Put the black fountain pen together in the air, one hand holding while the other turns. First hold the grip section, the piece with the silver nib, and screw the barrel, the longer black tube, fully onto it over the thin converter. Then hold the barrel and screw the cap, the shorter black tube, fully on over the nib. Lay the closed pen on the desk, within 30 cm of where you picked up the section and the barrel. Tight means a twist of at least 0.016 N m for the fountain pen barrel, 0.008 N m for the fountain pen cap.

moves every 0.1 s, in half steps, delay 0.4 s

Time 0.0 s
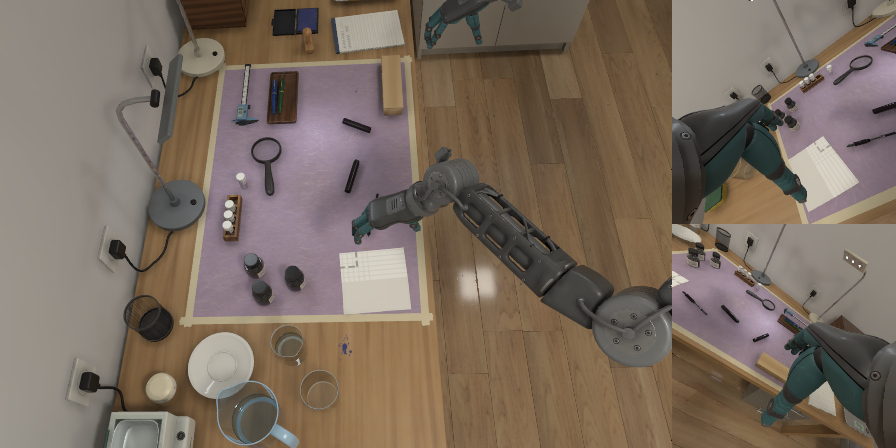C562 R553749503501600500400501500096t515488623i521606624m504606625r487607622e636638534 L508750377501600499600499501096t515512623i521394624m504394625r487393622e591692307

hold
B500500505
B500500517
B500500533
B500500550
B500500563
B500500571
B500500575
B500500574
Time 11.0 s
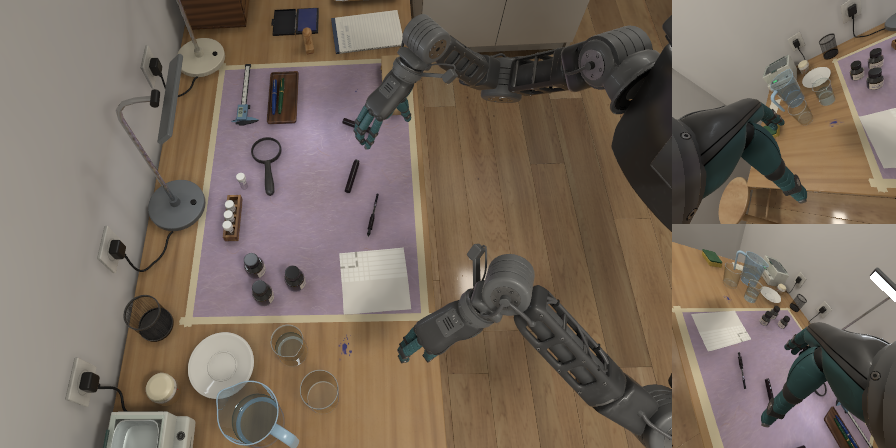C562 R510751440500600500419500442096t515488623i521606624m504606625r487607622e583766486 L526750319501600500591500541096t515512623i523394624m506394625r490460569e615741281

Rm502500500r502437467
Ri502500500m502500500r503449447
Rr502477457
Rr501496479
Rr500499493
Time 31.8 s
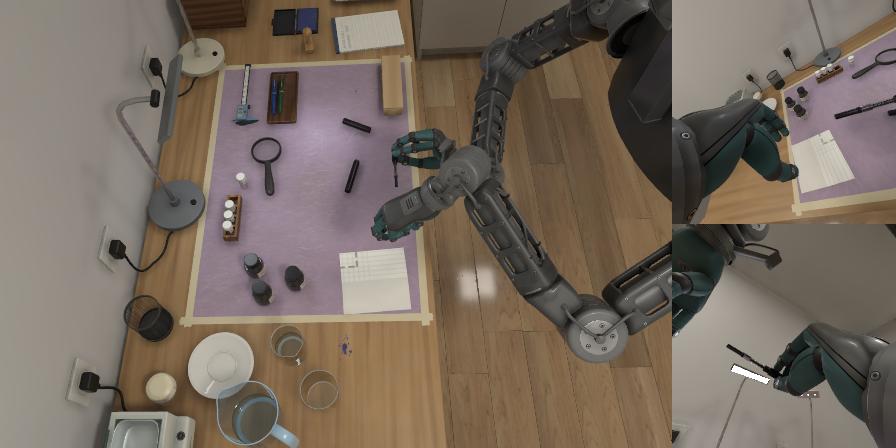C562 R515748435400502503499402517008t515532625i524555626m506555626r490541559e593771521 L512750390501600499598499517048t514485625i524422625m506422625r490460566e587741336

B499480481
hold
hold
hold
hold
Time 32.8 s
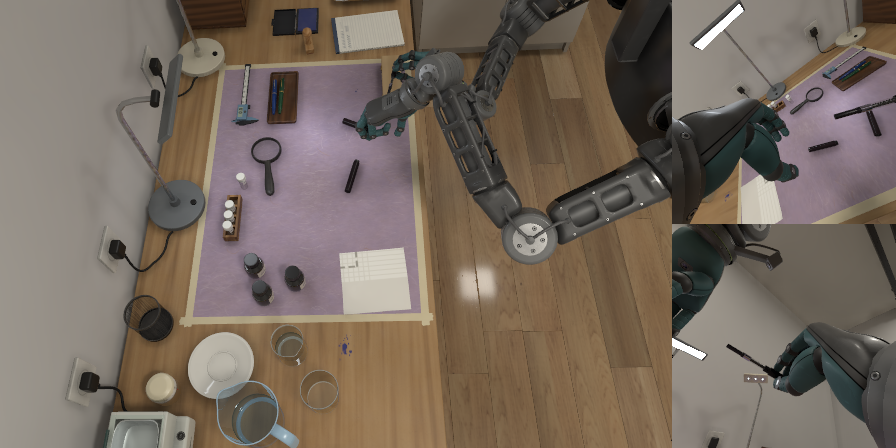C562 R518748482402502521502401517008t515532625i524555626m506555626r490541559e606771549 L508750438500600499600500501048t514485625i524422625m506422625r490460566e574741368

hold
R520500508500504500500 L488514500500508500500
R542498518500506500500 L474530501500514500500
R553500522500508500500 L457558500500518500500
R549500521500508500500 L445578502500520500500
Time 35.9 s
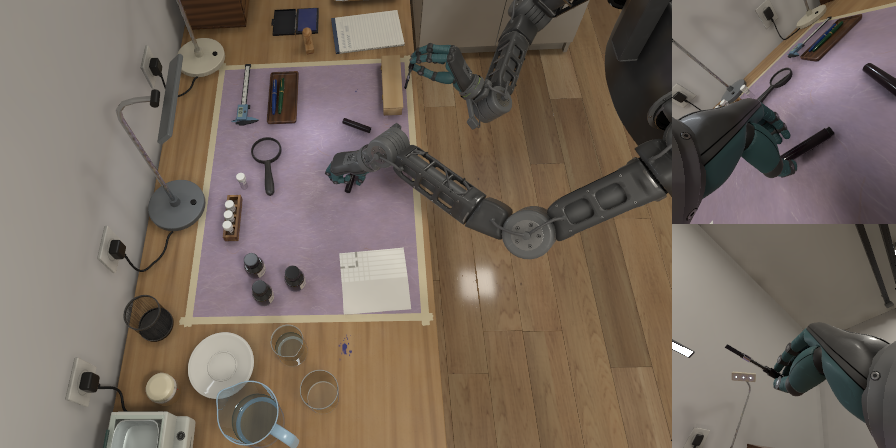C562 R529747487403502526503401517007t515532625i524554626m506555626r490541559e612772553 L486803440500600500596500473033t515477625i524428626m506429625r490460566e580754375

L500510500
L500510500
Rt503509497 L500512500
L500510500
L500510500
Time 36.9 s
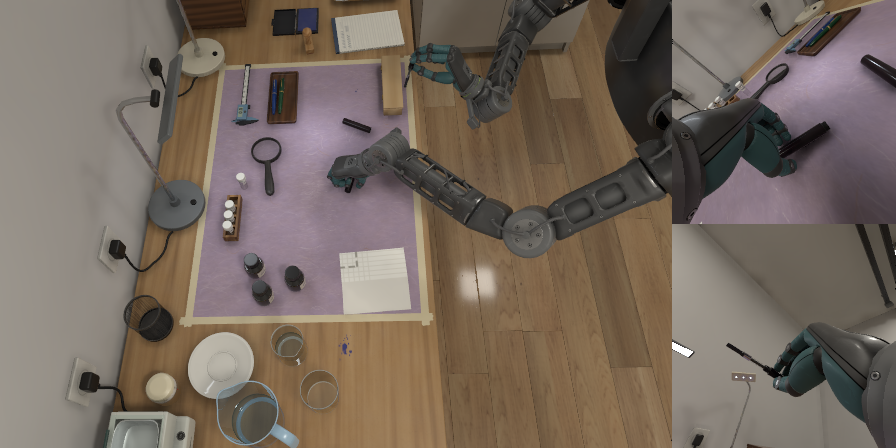C562 R529747487403502526503401517007t516533624i524555626m506555626r490541559e612772553 L486807441500600500596500473032t515477625i524431626m506431625r490460566e580755376

hold
Lt500499499
Lt500494500i500506500m500505500
Lt500495500
L500498500t500496500i500506500m500505500
Lt500495500i500506500m500505500
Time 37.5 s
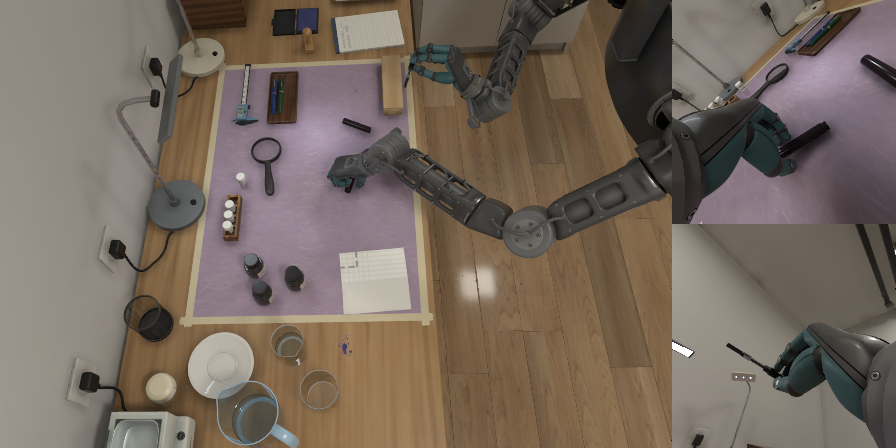C562 R529747487403502526503401517008t516532624i524555626m506555626r490541559e612772553 L486807440500600500596500473031t515476625i524431626m506431625r490460566e580755376

Lt500495500i500506500m500505500
L500500500i500506500m500505500
Lt500500499i500501500m500505500
Lt500495499i499503499m500502499
Lt501488497i498505498m500503498r500500498
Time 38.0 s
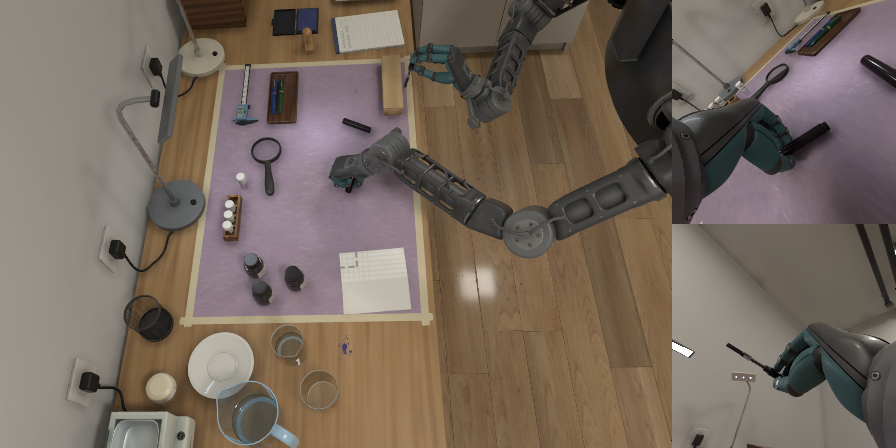C562 R529747487403502526503401517008t516532624i524555626m506555626r490541559e612772553 L486807440500600500596500473016t515470625i524439626m506438626r490460566e580755376

Lt502483495i498508497m500505497r500500497
Lr500500497
Lt502484495i499509497m499507497r500500497
Lr500500497
hold
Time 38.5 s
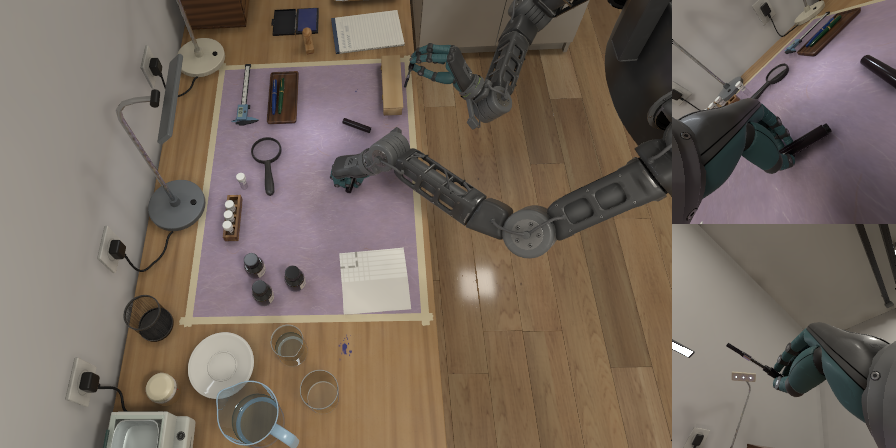C562 R529748487403502526503401517008t516532624i524555626m506555626r490541559e612772553 L486807440500600500596500473013t515468624i523441626m507440625r490460564e580755376

Lr500500497
hold
L500486500
L502464498r500499498
L504428489
L510396476496498501500
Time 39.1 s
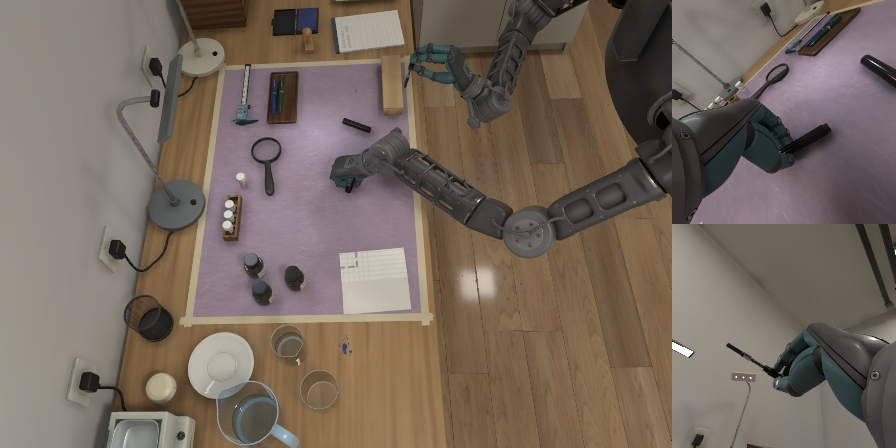C562 R529747487403502526503401517008t516532624i524555626m506555626r490541559e612772553 L486807440500600500596500473013t515468624i524441626m506440625r490460560e580755376

R498500492 L517376460494498501500r500499499
R494500479500498500500 L523374451494498501500
R490500459 L529376441494498503500e500462439
R484500440500498500500 L534380436493498505500t501485495r500499499e503460434
R480500429500498500500 L540384431493498507500
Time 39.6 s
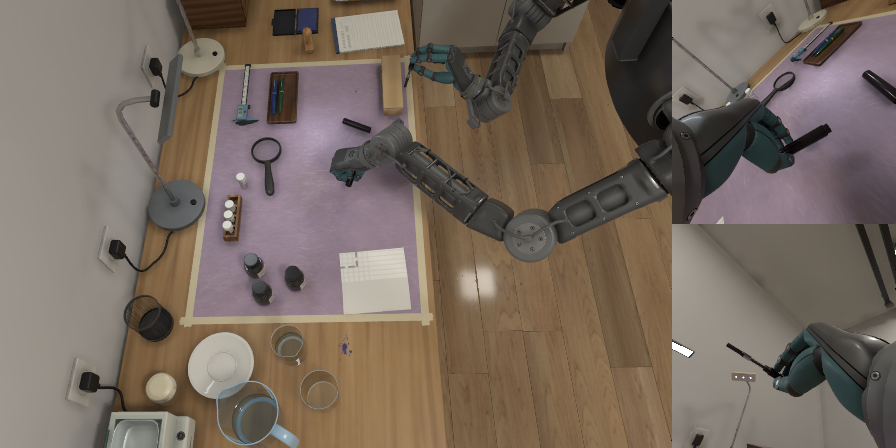C562 R529747486403502526503401517008t516532624i524555626m506555626r490541559e612772553 L488788436499600498596500474013t515468624i524441626m506440625r490458557e579751370

R479498423 L543390428493498505500
R479498425500498500500 L548390432493498507500
R479500423500496500500t500508498i499496498 L555392436491498508500
R483500434 L555410459491498508500
R488500451500496500500 L546442493491498508500
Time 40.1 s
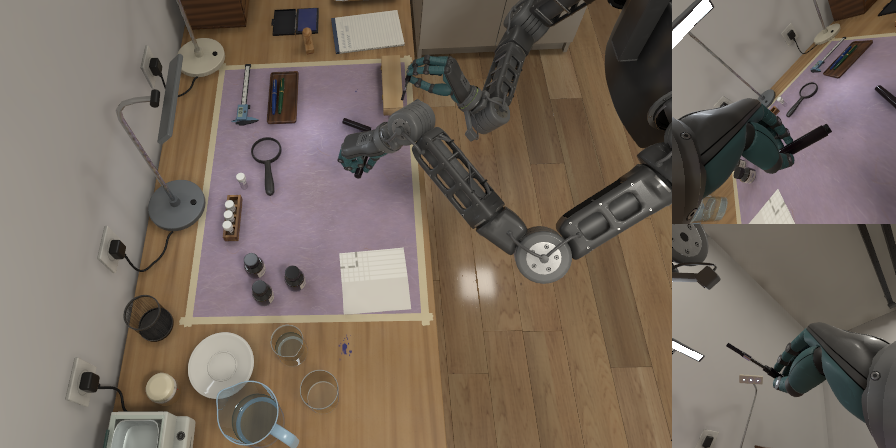C562 R525747474403502524502401517008t516532624i524555626m506555626r490541559e607775540 L496761422494600493597504475013t515468624i524441626m506440625r490457556e581742354

R493500473 L528474517495498505500
L511492516
hold
hold
R500500500
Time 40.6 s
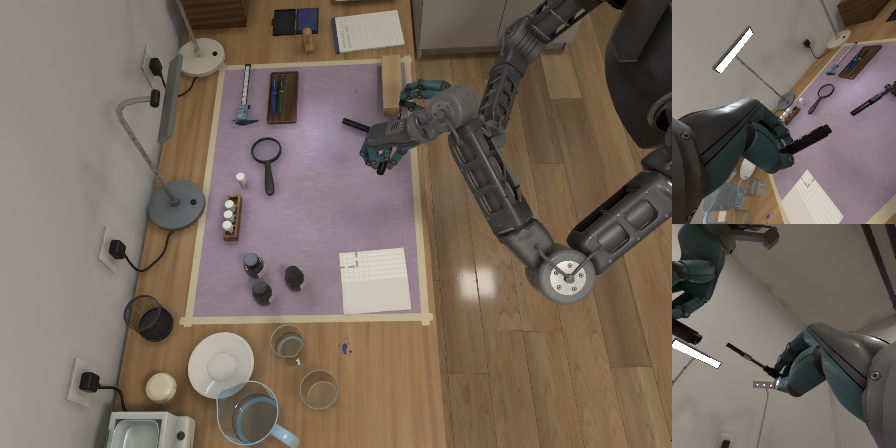C562 R521747457403502522502402517008t515532625i524555625m506555626r490541559e602776527 L508739412487598486597509476013t514468624i524441626m506440625r490457556e583736346

hold
L506500501502496500500
L511500502504490501500
L515500501504486501500
L513500502504486501500
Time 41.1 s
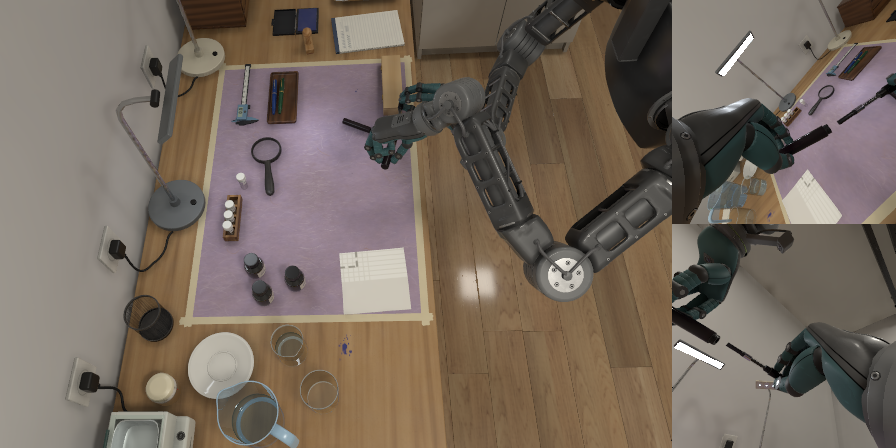C562 R521747457402502522502401517008t515532625i524555625m506555626r490541559e602776526 L509739414487598486597509477013t514468624i524441626m506440625r490457556e582736347

L508500500
L502500502500496500500
L500500500
hold
hold
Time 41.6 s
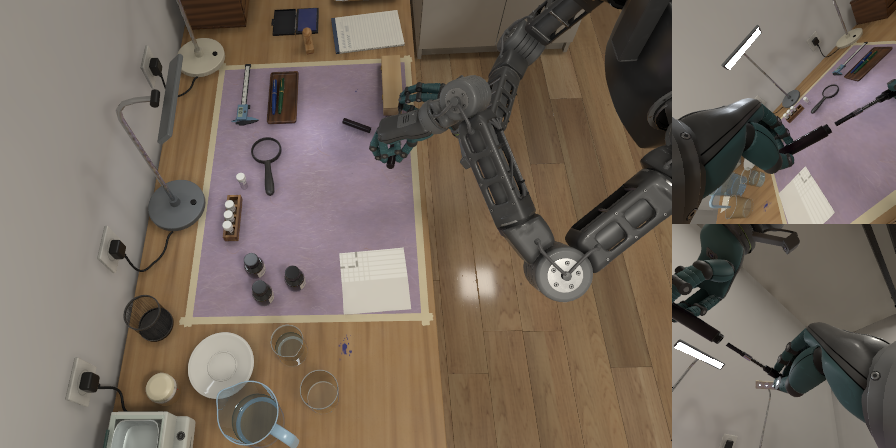C562 R521747457402502522502401517008t515532625i524555625m506555626r490541559e602776526 L512739414487598488598511486013t514468624i524441626m506440625r490457556e583737347

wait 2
L500500502500498502500t503485496
Rt502508498i499497499m500496497 L501500506
L502502512
L503502514
L502502512
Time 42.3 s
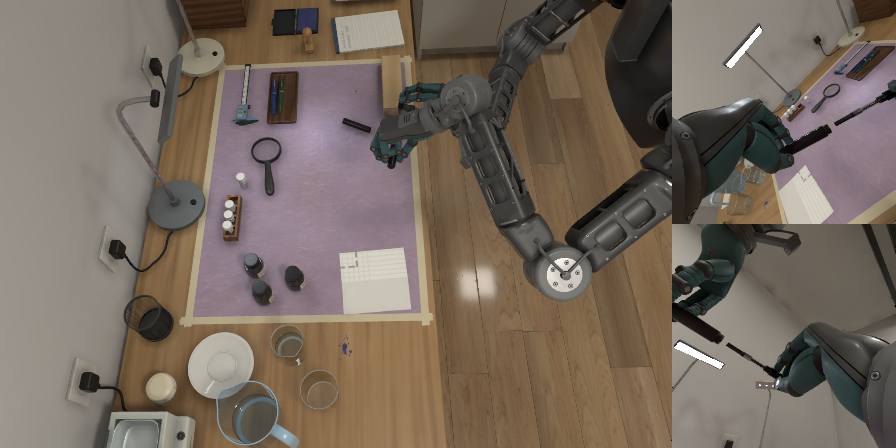C562 R521747457402502522502401517008t515532625i524555625m506555626r490541559e602776526 L512739414487598487598512487013t515468624i524441626m506440625r490457556e583737347

L502502510
L502502512
R500500500 L500500500
hold
Rm499498500
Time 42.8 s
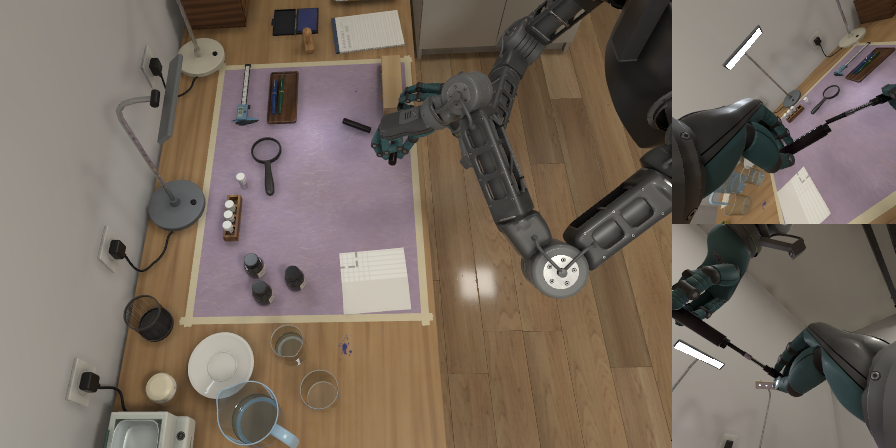C562 R521747457402502522502401517008t516532625i524555626m507554625r490541559e602776527 L512740417487598487599512487013t515468625i524441626m506440625r490457556e582737349

hold
hold
hold
L499500496
L498498492
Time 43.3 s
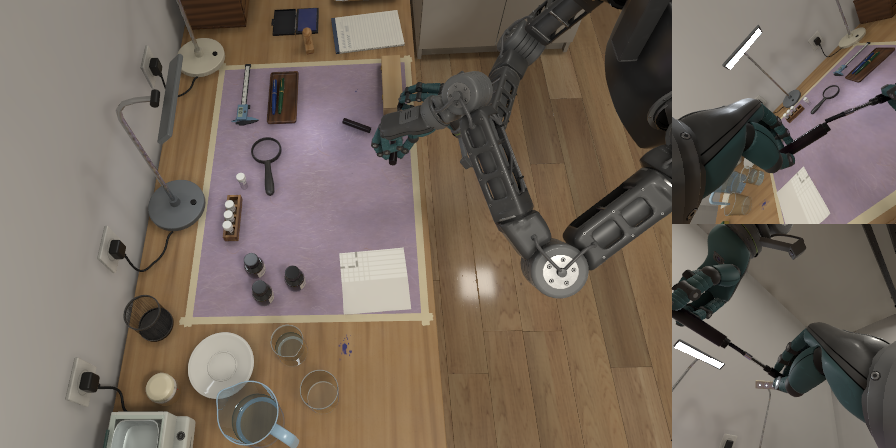C562 R521747457402502522502401517008t516532625i524555626m506555625r490541559e602776527 L512740417487598487598512487013t515468625i524441626m506441625r490457556e582738349

L498498490
L498498490
Lt501485495
hold
L500500500
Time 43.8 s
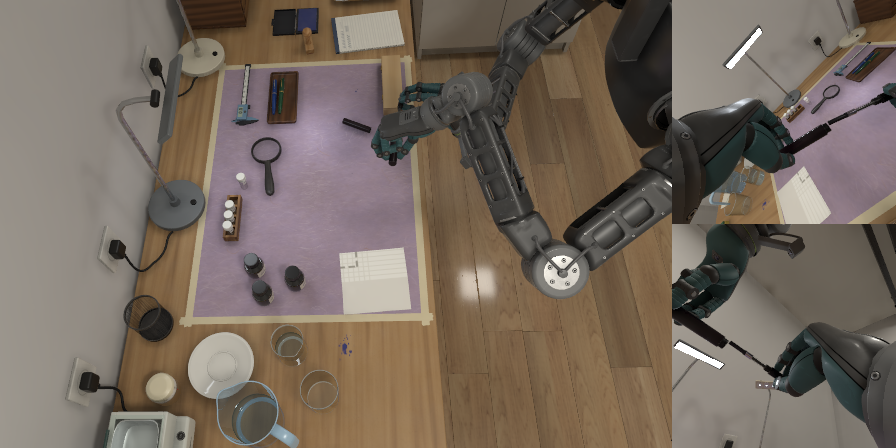C562 R521747457402502522502401517008t516532625i524555626m506555625r490541559e602776527 L512739415487598487598512487013t515468625i524441626m506441625r490457556e582737348

hold
hold
L498496500498504498500
L496492503496506499500
Rt500508498 L495488505494508499500
L495490505494508499500
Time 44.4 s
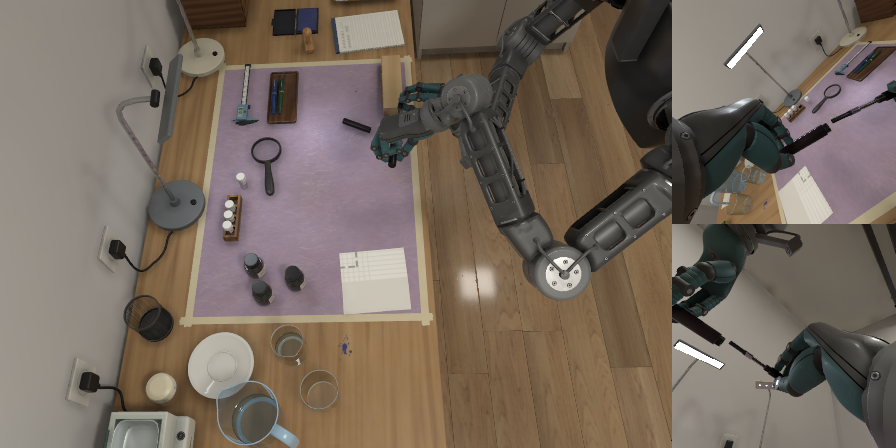C562 R521747457402502522502401517008t516532625i524555626m506555625r490541559e602776527 L512739415487598487598512487013t515468624i524441626m506441625r490457556e582737348

L494490503494506499500
L497492505494506501500
L499494506496504501500
L499500506
L501500504
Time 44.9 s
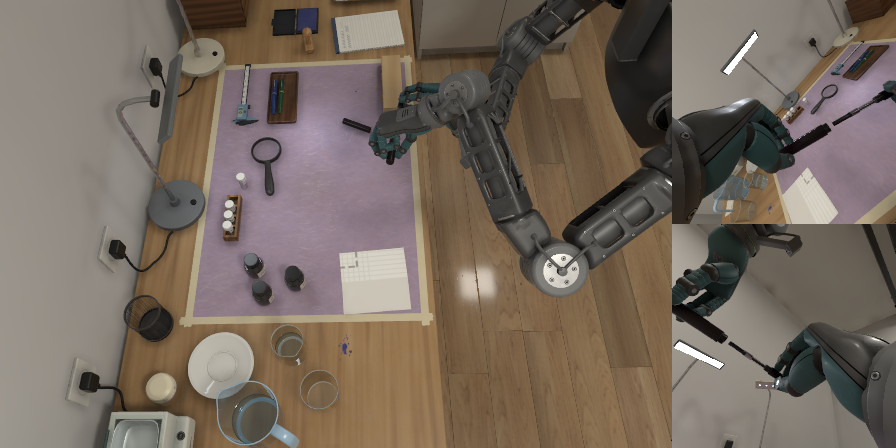C562 R521747457402502522502401517007t515533624i524555626m506555625r490541559e602776527 L511737415487598483598510481013t515468624i524441626m506441625r490457556e581735349

L500500502
hold
hold
L500502500
L502504498502498500500
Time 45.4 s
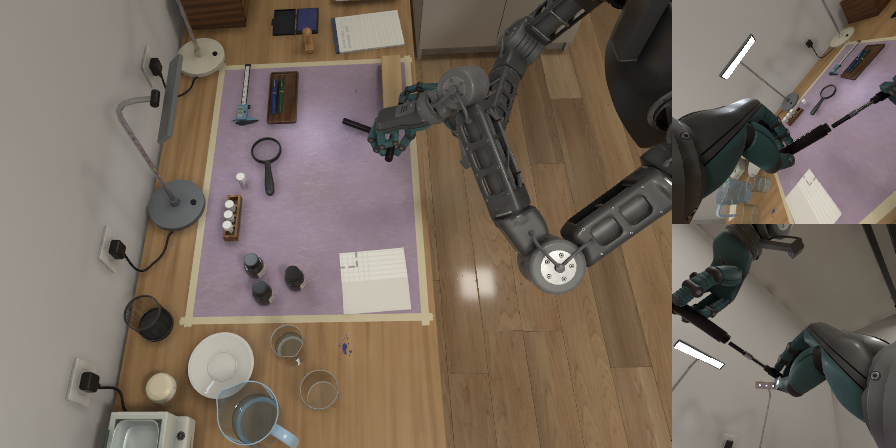C562 R521747457402502522502401517007t515533624i524555626m506555626r490541559e602776527 L510736416486597482597510479013t515468624i524441626m506441625r490457556e580735350

L504506497504498499500
L504506497504498499500
L502506500504498499500
L502504500
Lt500485496i498509497
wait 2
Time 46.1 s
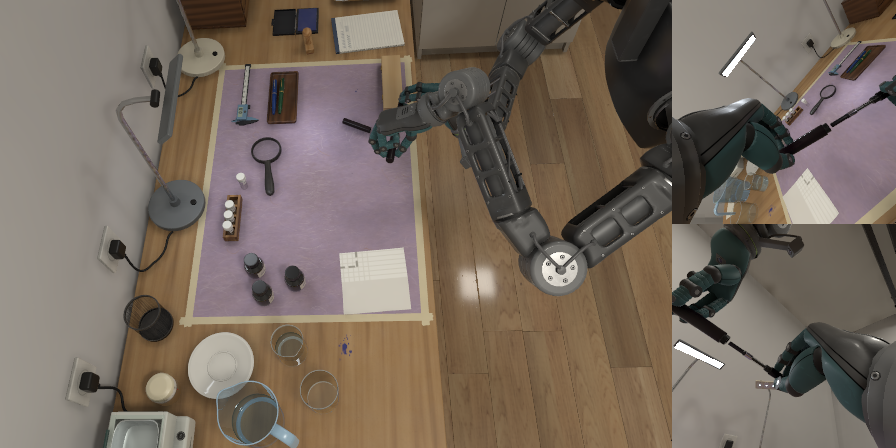C562 R521747457402502522502401517007t515533624i524555626m506555626r490541559e602776527 L511738416487598484598510480013t515468624i524441626m506441625r490457556e581736349

L500500500500498500500
L500500502
hold
L501500504
L501500504
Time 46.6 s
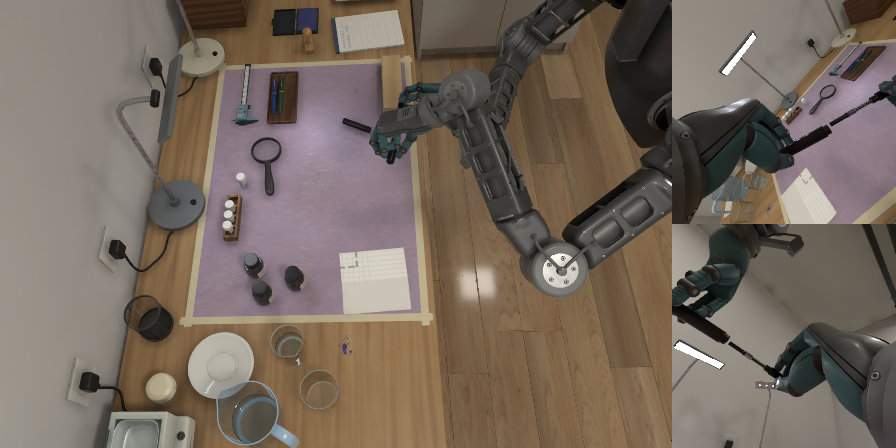C562 R521747457402502522502401517007t515533624i524555626m506555626r490541559e602776527 L511738416487598485598510481013t514469625i524442626m506441625r490457556e581736349

L501500506t502484495
hold
L501500504
hold
hold
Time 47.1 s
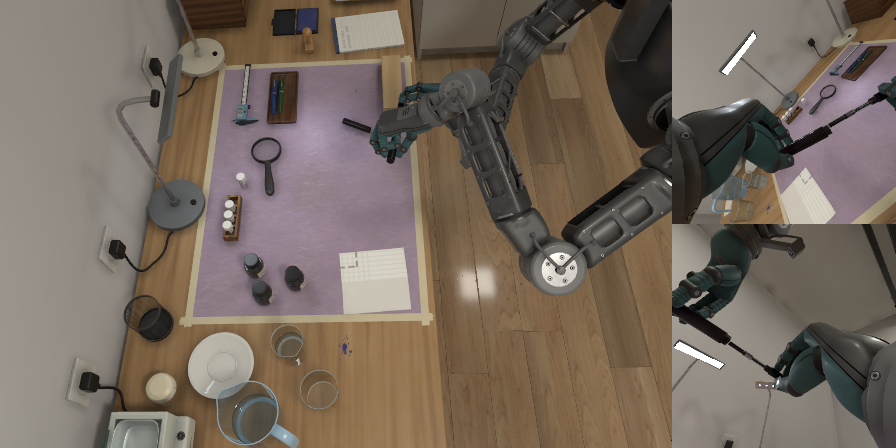C562 R521747457402502522502401517007t515533624i524555626m506555626r490541559e602776527 L511738417487598484598510482013t514469625i524442626m506441625r490457556e580736350

L500500502
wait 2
Rt503508498 L500500498
L499500494
L497500494
L495498497
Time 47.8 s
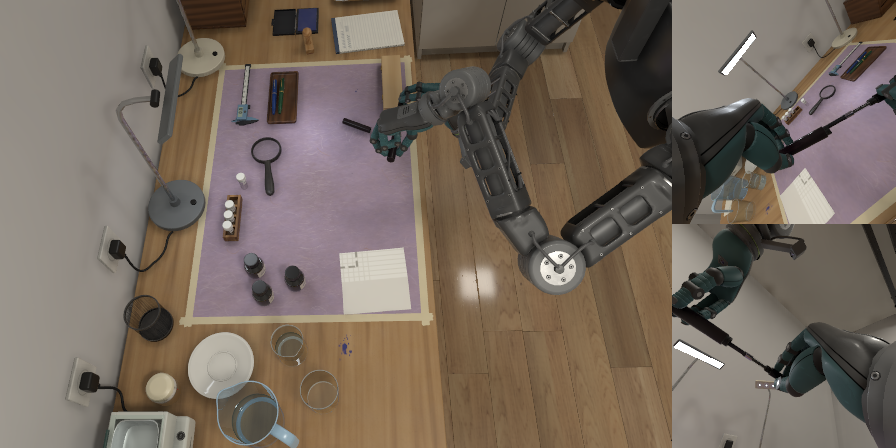C562 R521747457402502522502401517007t514533624i524555626m506555626r490541559e602776527 L511738417487598484598510482013t514469625i524442626m506441625r490457556e580736350

hold
L494498501
Lt503484495
hold
hold
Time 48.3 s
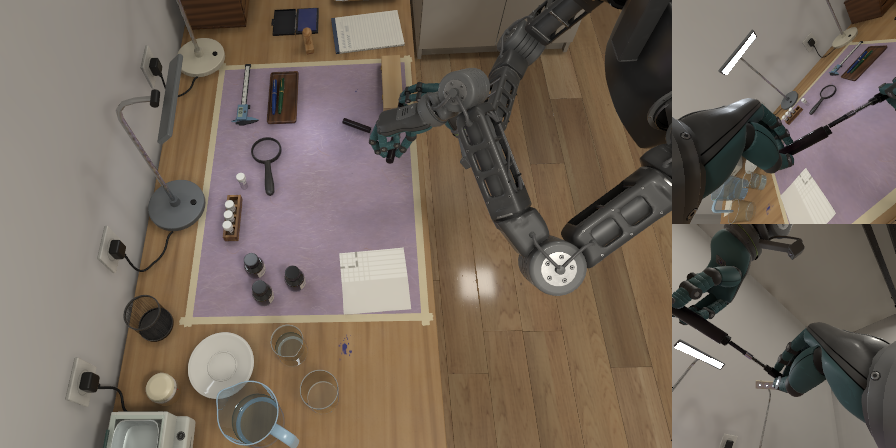C562 R521747457402502522502401517007t515533625i524555626m506555625r490541559e602776527 L511738417487598484598510482013t514469625i524442626m506441625r490457556e580736350

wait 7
L502498500
L502496502
L503498504
Rt500508498 L501500506
hold
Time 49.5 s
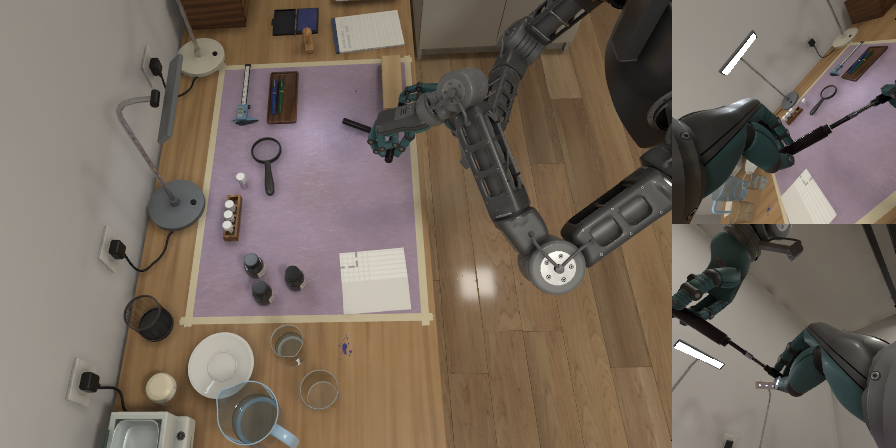C562 R521747457402502522502401517007t515533625i524555626m506555625r490541559e602776527 L510738417487598484598510482013t514468625i524441626m506441625r490457556e580736350

L500500502
hold
hold
L503500504498498502500
L505498507496496503500
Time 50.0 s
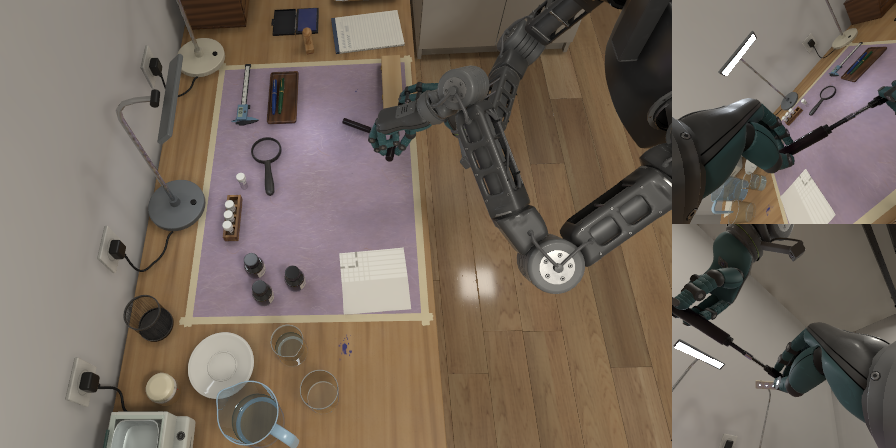C562 R521747457402502522502401517007t515533624i524555626m506555626r490541559e602776527 L511738418487598484598510482013t514468625i524441626m506441625r490457556e580736351

L506498509494496503500
L504498511
L502502512
L502504512
Rt503508498m500496498 L502504512
L503502514
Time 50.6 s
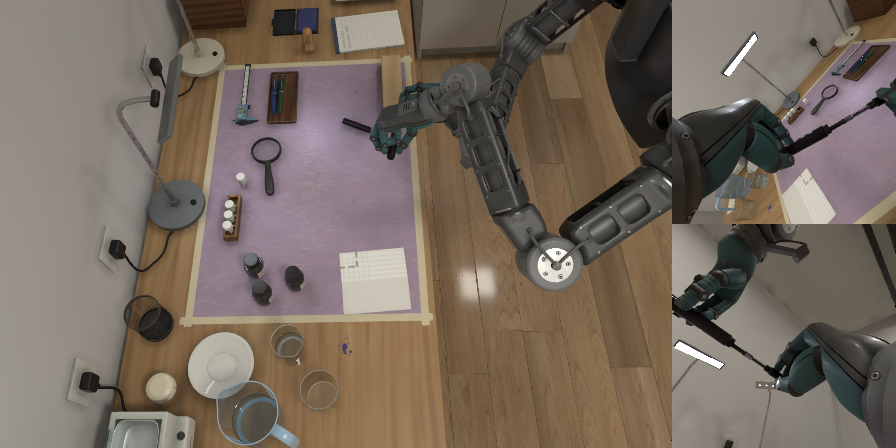C562 R521747457402502522502401517007t514533624i524555626m506555626r490541559e602776527 L512737419486597481598511484013t514468625i524441626m506441625r490457556e579736352

R500500500 L500498498
hold
hold
hold
hold
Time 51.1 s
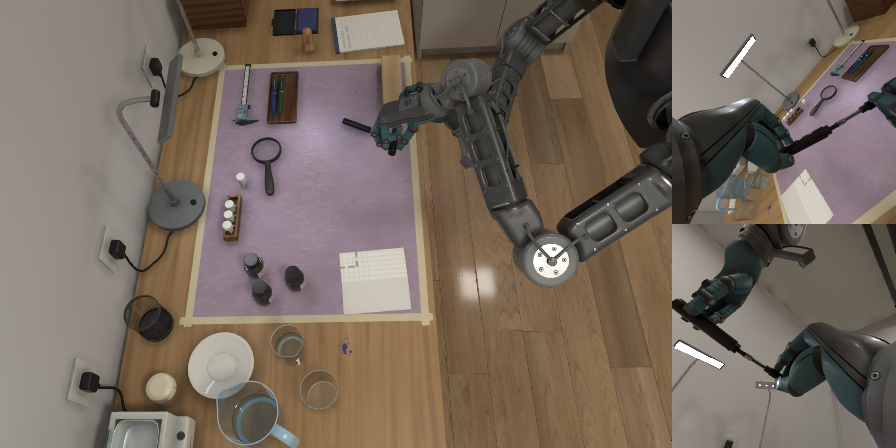C562 R521747457402502522502401517007t515533624i524555626m506555625r490541559e602776527 L512738422486597481598511484013t514468625i524441626m506441625r490457556e578736354

hold
hold
L501502504502500500500
L502504508504500499500
L502504510504500499500
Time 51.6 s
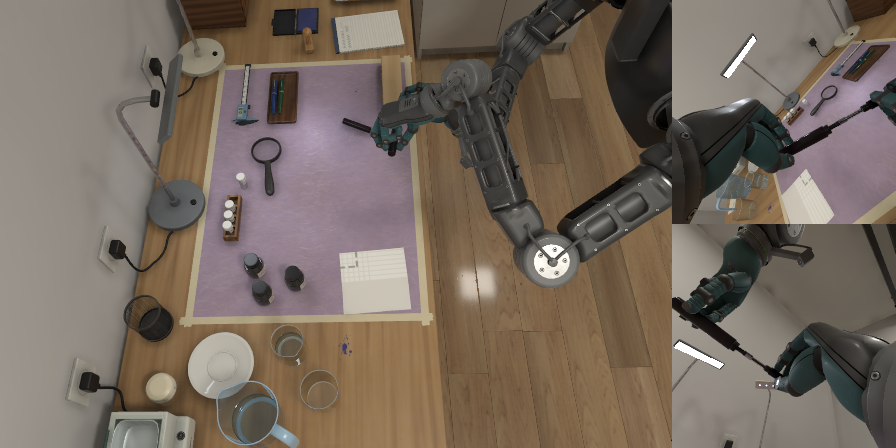C562 R521747457402502522502401517007t515533625i524555626m506554625r490541559e602776527 L512737420486597481598511484013t515468625i524441626m506441625r490457556e578736353

L502504510504500499500
L500504510504500499500t503484495m500505498
L500504510
L502504512502500500500
L502502512
L502502512
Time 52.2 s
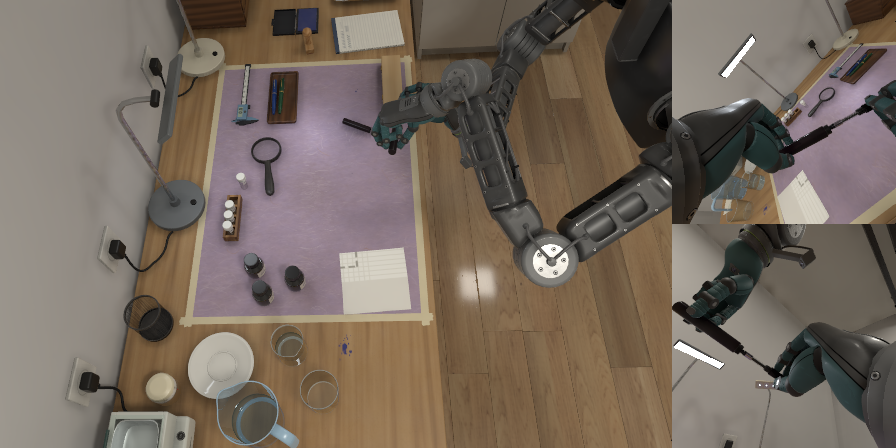C562 R521747457402502522502401517007t515533625i524555626m506554625r490541559e602776527 L512739423486598485598511484013t515468625i524441626m506441625r490457556e578737354

L502502510
Rm500498499 L502502510
L502502512
L502502512
L502502512
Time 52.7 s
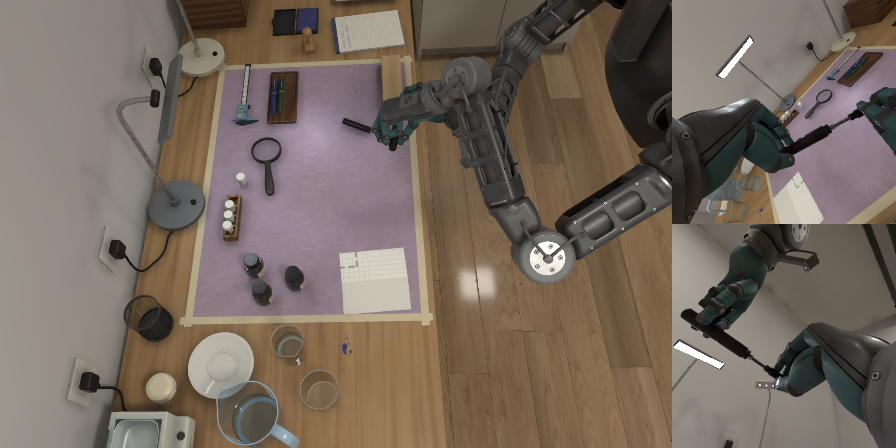C562 R521747457402502522502401517007t515533625i524555626m506554625r490541559e602776527 L513739425487598485598511484013t515468625i524441626m506440625r490457556e577738356

L502502512
L502502512
L502502512
L500502510
L500502512
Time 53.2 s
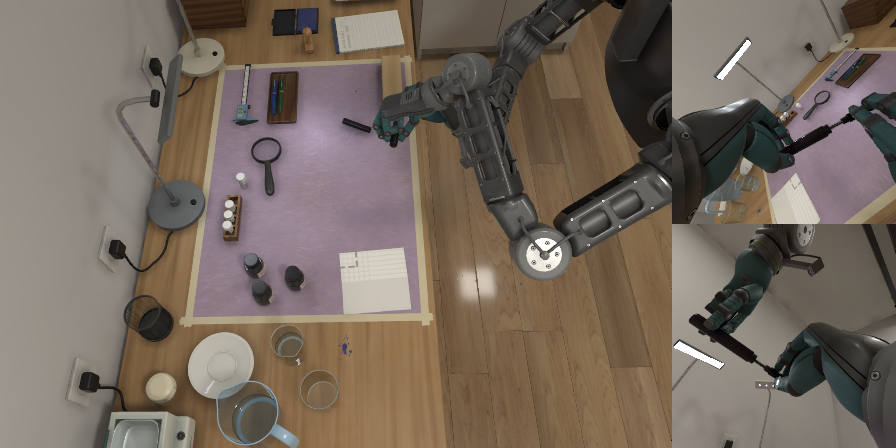C562 R521747457402502522502401517007t515533624i524555626m506555625r490541559e602776527 L513740428487598485598511484013t515468625i524441626m506440625r490457556e577738358

L502502510
L503502507501502506500
L505502505503502514500
L505502503503504516500
L505502505503504516500
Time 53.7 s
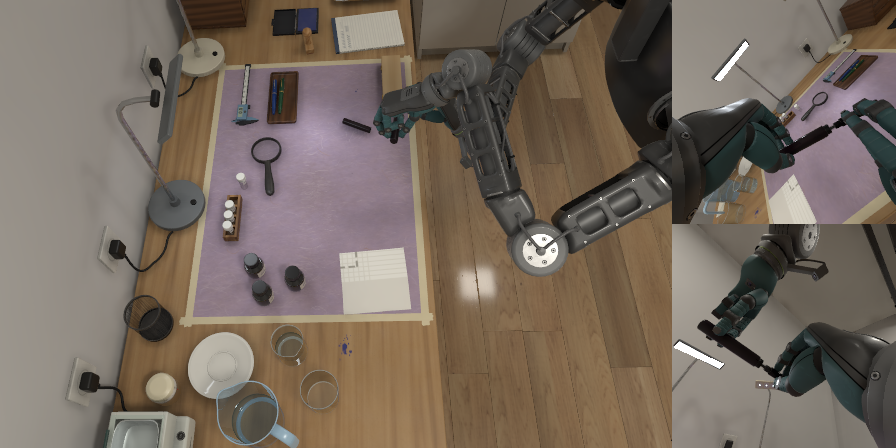C562 R521747457402502522502401517007t515533624i524555626m506555625r490541559e602776527 L514740431487598485598511484013t515468625i524441626m506440625r490457556e576738360

L505502505503504516500
L505502505503502518500
L505500503503502518500
L505502503503504516500
L505502505503504516500
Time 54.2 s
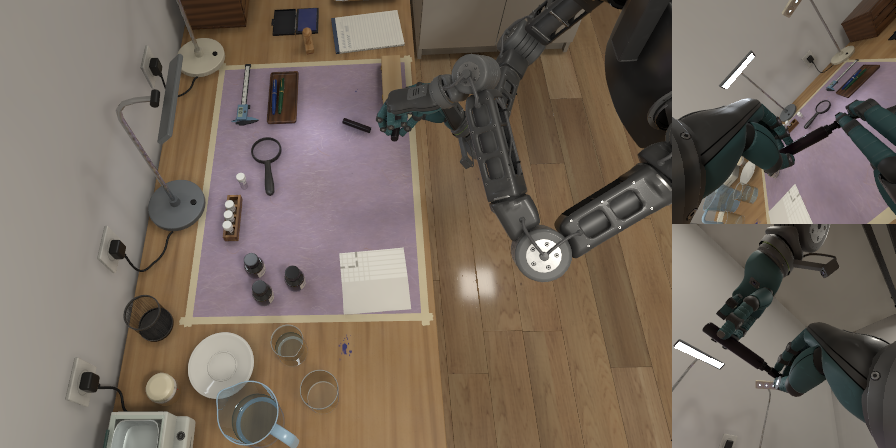C562 R521747457402502522502401517007t515533624i524555626m506555625r490541559e602776527 L514741433473595488595525482013t515468625i524441626m506440625r490457556e578741357

L505502505503504516500
hold
R500500500 L498498498498498492500
hold
hold
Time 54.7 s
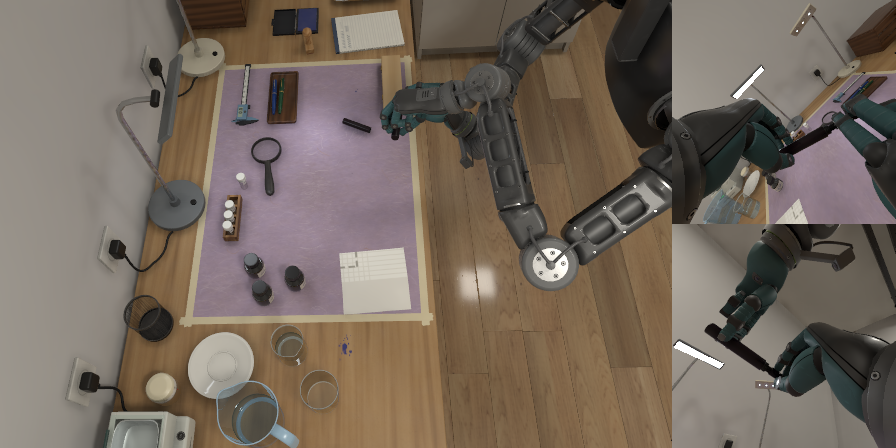C562 R521747457402502522502401517007t515533624i524555626m506555625r490541559e602776527 L515741433460591491591538480013t514468625i524441626m506440625r490457556e582743353

hold
L502502500
hold
Rt501505499i500498500m500499500
Rt500501500i500499500m500499500 L500500502500500498500
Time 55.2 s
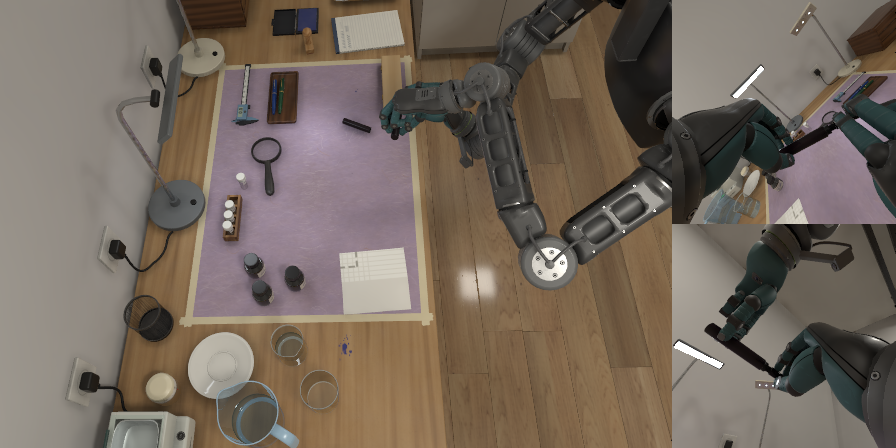C562 R521748457402502522502401517007t515533624i524556626m506555625r490541559e602776527 L515741433463593490592534481013t515468625i524441626m506440625r490457556e581743354

Rt500498500i500502500m500502500
Rt500496500i500504500m500504500 Lt501484495
Rt501492499i501511499m500511499r500500501
Ri500509500m500509500r500499504
Rt500497500r500499505
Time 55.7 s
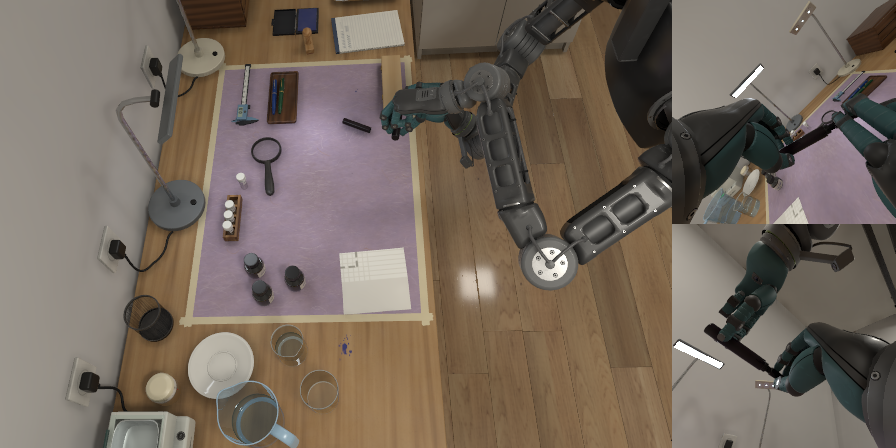C562 R521748457402502522502401517009t515532625i524556626m506555626r490541559e602776527 L515741433464593490592534481013t515468625i524441626m506440625r490457556e581743355

Rt500502500r500499505
Rm500501500
Ri500500499
hold
hold
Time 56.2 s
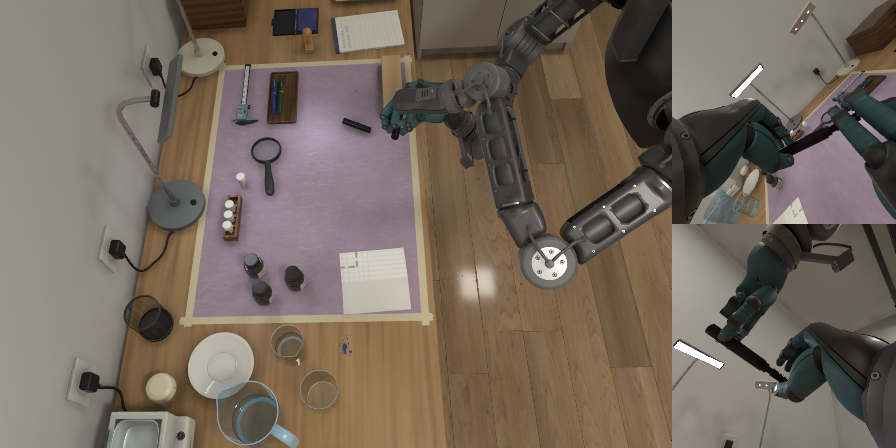C562 R521747457402502522502401517025t515526624i524566626m506565625r490540564e602776527 L515741433464593490592534481013t514468625i524441626m506440625r490457556e581743355

hold
R500502500494498501500
R500502502491496504500t500503500i500497500m500497500
R500502502493496503500i500499500m500498499 Lt503484495i499508497
Ri500498500m500498500
Rt500503500m500498500
Rt499499500i500501500m500501500
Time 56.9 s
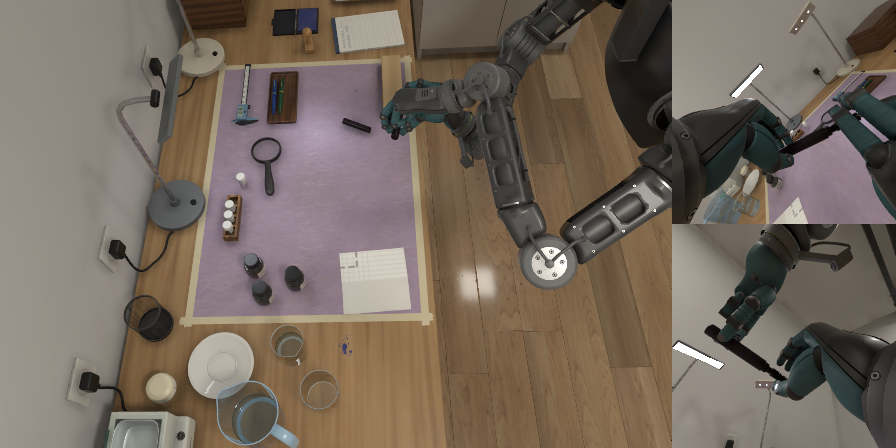C562 R521748457402501521503402520022t515528624i524566625m506565625r490540566e602776527 L515741433464593490592533481013t514468625i524441626m506440625r490457556e581743355

Rt500503499i499499500m500499499
Rt500503500i500496500m500496500
Rm500496501
Ri500496500m500497501
Rt499503500i500496500m500495500
